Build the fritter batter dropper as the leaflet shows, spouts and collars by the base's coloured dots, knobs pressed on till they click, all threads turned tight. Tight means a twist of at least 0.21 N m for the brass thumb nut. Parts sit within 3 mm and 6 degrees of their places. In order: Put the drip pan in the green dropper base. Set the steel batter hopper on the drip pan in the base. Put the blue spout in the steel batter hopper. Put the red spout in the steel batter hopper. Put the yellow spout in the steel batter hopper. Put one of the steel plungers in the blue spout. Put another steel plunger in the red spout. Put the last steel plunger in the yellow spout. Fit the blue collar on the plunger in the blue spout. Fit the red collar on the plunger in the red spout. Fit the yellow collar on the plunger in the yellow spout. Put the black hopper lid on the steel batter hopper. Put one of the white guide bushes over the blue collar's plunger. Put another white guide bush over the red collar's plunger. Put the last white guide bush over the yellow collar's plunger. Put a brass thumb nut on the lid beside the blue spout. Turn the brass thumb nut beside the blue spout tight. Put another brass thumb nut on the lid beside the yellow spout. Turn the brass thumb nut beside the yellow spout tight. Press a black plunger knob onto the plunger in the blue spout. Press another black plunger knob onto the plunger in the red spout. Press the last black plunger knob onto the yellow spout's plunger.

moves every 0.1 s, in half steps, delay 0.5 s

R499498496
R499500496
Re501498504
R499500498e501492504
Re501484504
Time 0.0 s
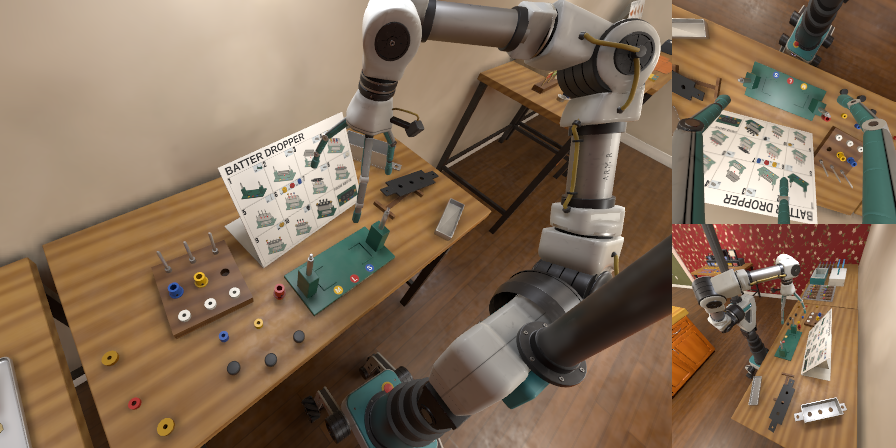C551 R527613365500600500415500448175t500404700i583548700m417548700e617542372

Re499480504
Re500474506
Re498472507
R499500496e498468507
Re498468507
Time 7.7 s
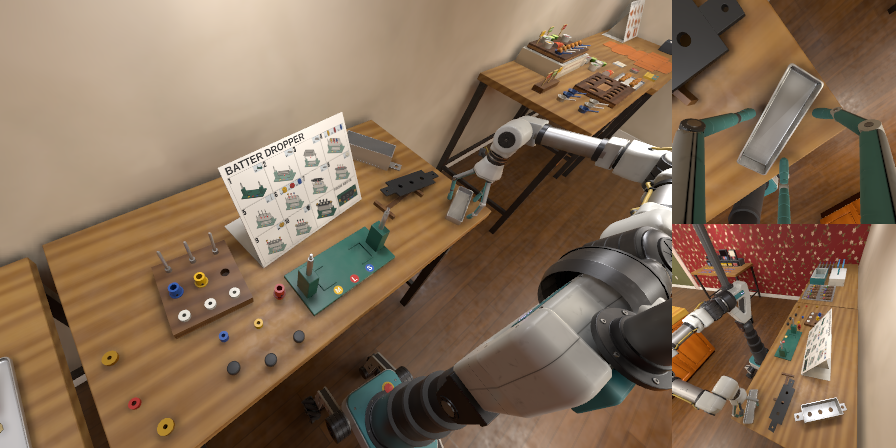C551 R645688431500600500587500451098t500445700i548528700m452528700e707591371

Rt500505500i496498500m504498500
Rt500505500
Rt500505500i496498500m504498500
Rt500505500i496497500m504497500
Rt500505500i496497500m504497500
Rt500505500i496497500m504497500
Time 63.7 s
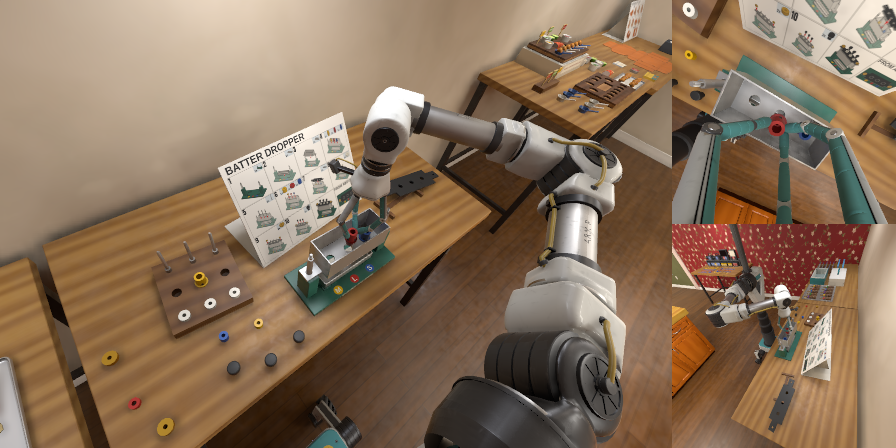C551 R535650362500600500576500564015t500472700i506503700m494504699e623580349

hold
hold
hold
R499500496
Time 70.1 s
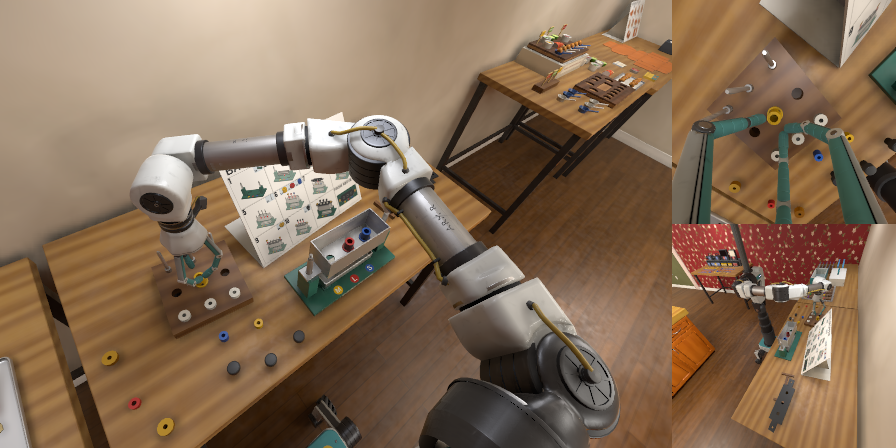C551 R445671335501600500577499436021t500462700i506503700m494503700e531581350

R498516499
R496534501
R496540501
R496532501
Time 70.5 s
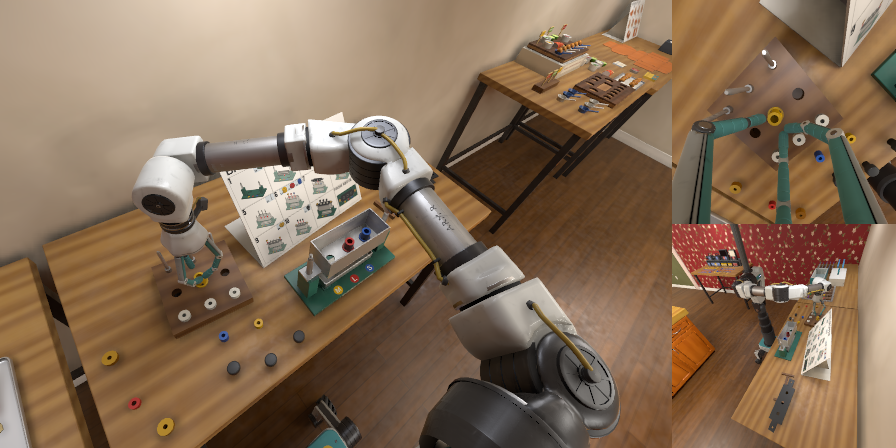C551 R445671335500600500576500436021t500462700i506503700m494503700e532581350

R496520501
R496510501
hold
hold
hold
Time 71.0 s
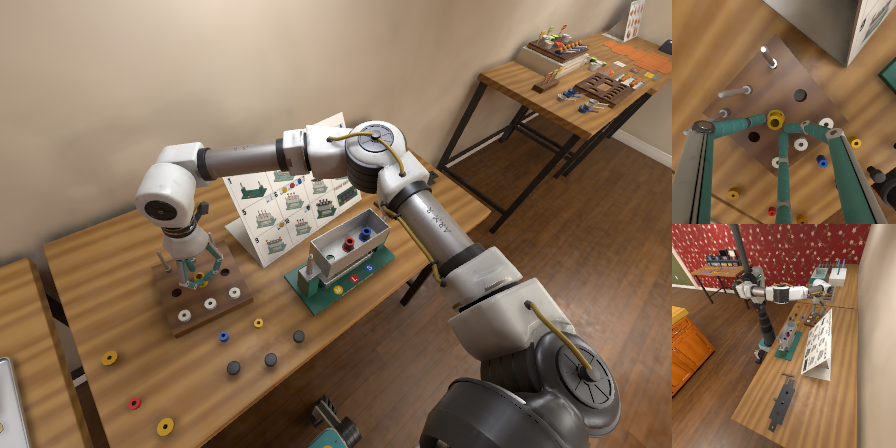C551 R444676335500600500577500436021t500462700i506503700m494503700e531584350

Rt500505500m501500500
hold
Rt500505500
Rt500505500
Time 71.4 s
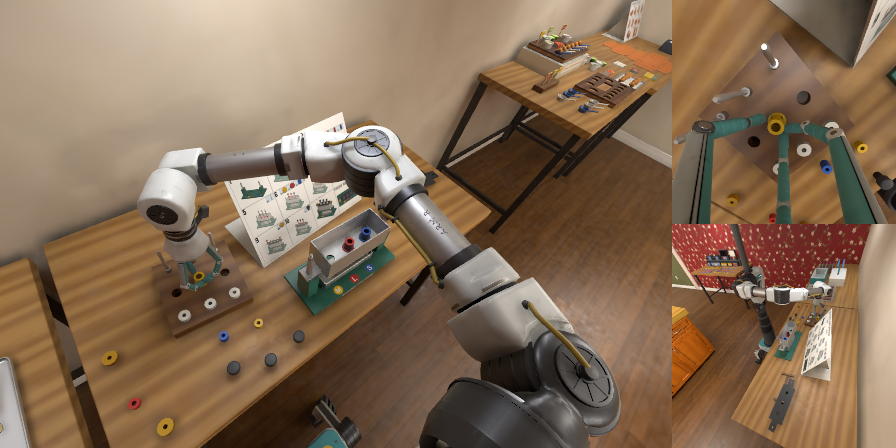C551 R444679336500600500577500436022t500462700i506504700m494503700e530586349

Rt500505500
Rt500505500
Rt500506500i499499500
Rt500506499i499498499m501499499
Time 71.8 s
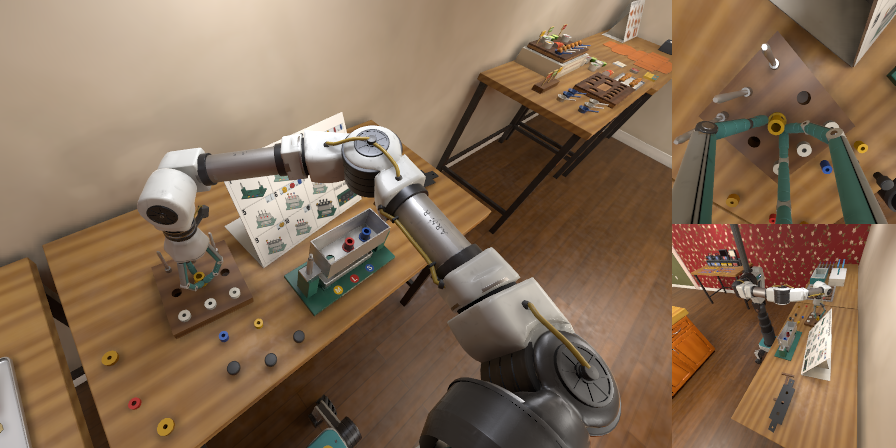C551 R444679336500600500577500436019t500466700i506504700m494503700e530586349

Rt500507499i498496499m501498499
Rt500508498i497495498m502496498
Rt500508498i496494498m502495498
Rt500508498i496493497m503494498
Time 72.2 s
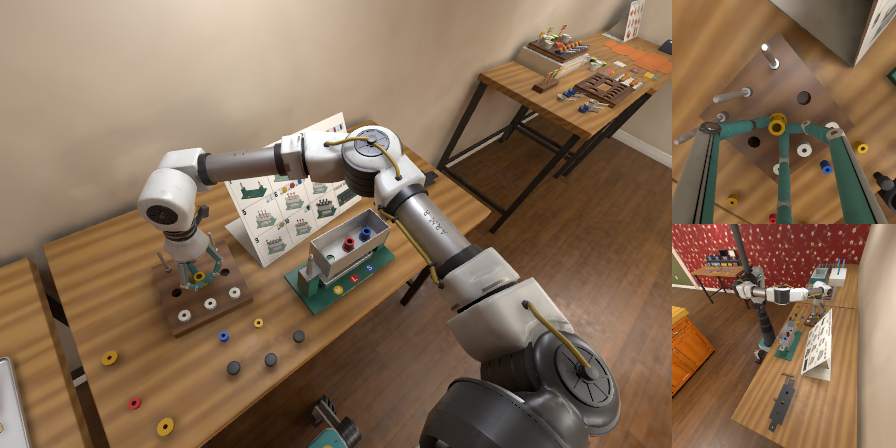C551 R444679336500600500577500436017t500470700i506504700m494504700e530586349

hold
R499492496
R499472496
R499448498
R504428499500502500500
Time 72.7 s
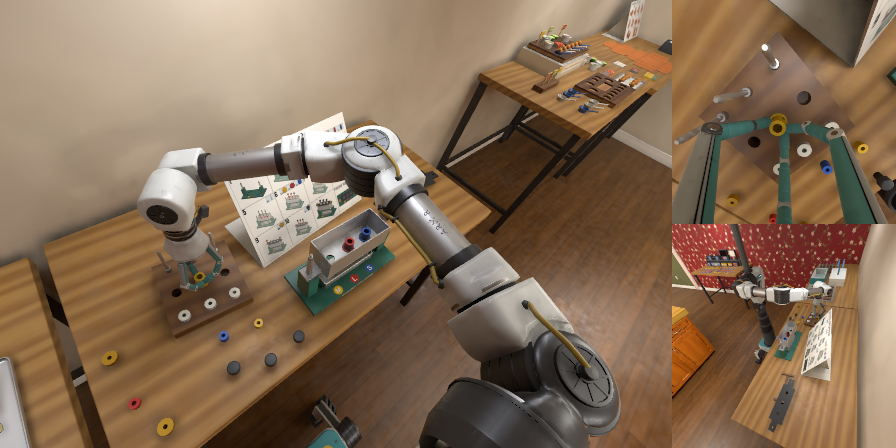C551 R444679336500600500577500436016t500472700i506505700m494504699e530586349

R514420498500508500500
R540418502500526500500
R570418506499546498500
R596416512499564498500
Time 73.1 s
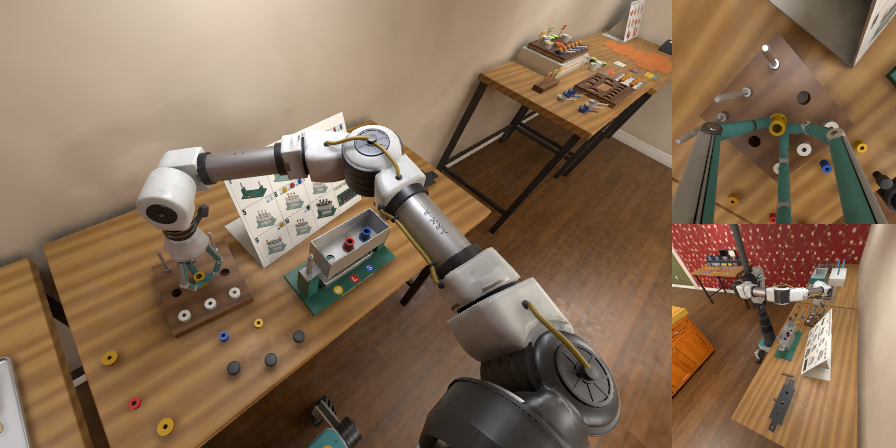C551 R444678336500600500577500436015t500472700i506504699m494504699e530585349

R614416516499576498500
R622418517500582500500e622448524
R628422516499586498500e626450516
R633428517499588498500e635458510
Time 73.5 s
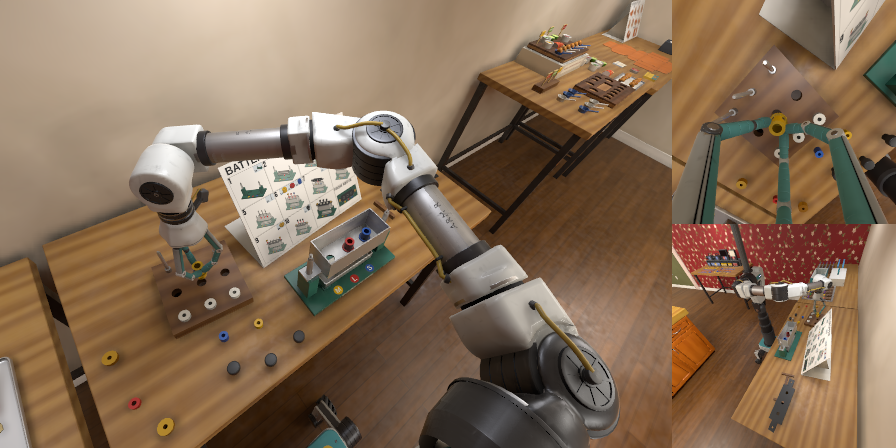C551 R446664336500600500572500431015t500472700i506504699m494504699e534578351

R633436517499590498500e633468502
R635444518499592498500e640480496
R637452518498594499500e642490489
R635472518498592499500
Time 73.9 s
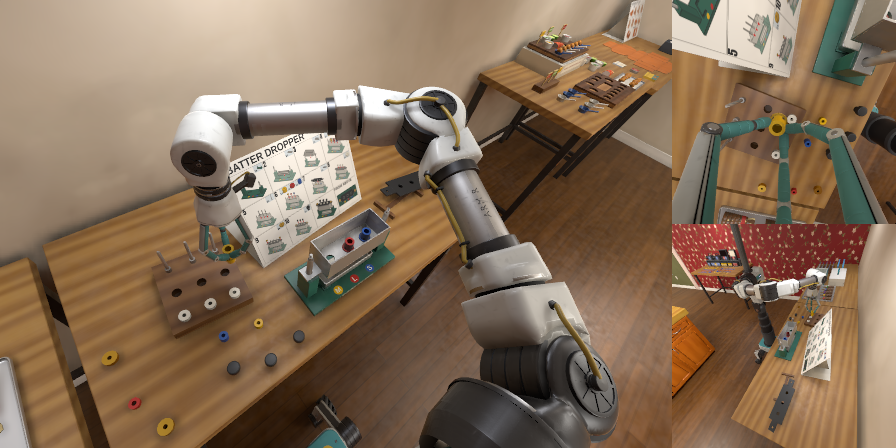C551 R466649340499600500535501406015t500472700i506504699m494504699e554568356

R628494516499586498500
R603524512499570498500
R572550508499552498500
R538570502499530498500
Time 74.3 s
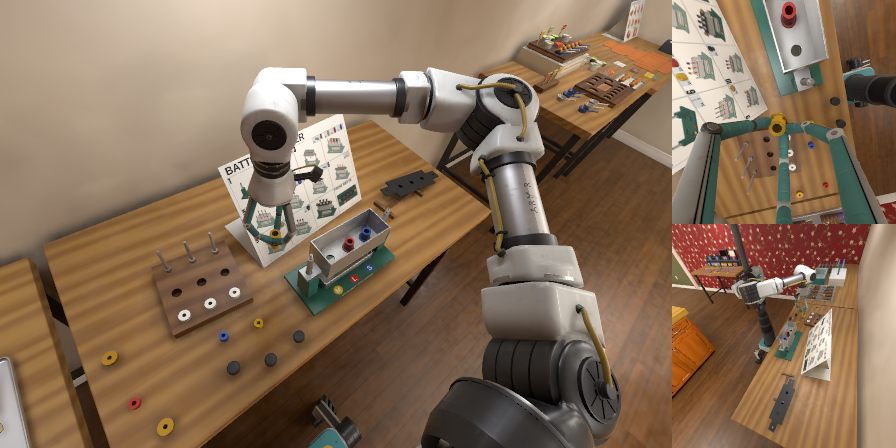C551 R490637344499600501480501402015t500472700i506504699m494504699e579561357

R516576500
R503562497
R501540496499500498500e502510501
R499520496
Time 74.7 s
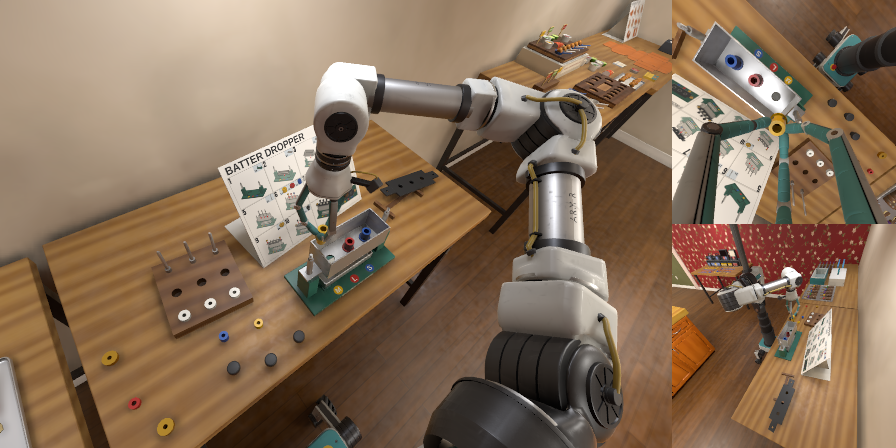C551 R514636348499600501432500427015t500472700i506504699m494504699e603563354

R499508496
hold
hold
hold
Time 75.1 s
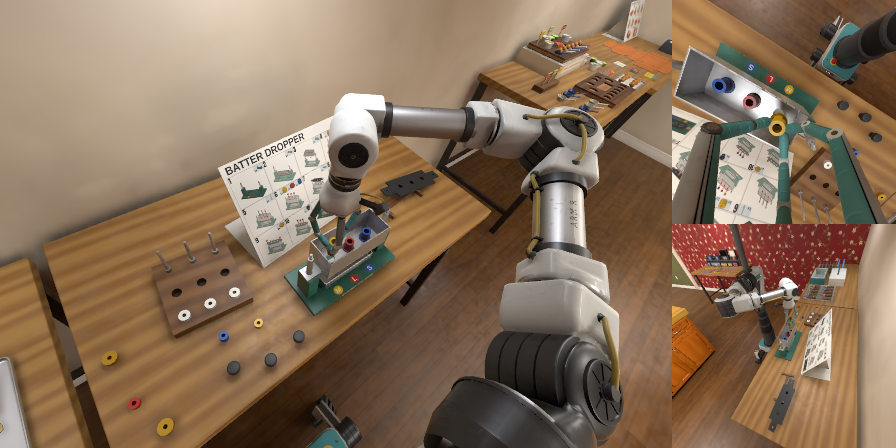C551 R519649348500600500423500436015t500472700i506504699m494504699e608569354

hold
R499498498
hold
hold
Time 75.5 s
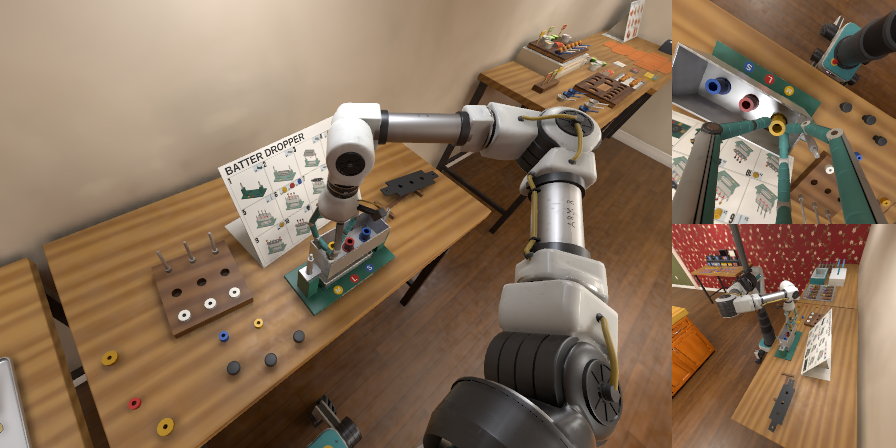C551 R519652348500600500423500436015t500472700i506504699m494504699e607569354

R499500498
R500504500
R501508502501502502500
R500510500
R501510498
R499510496
R499510496
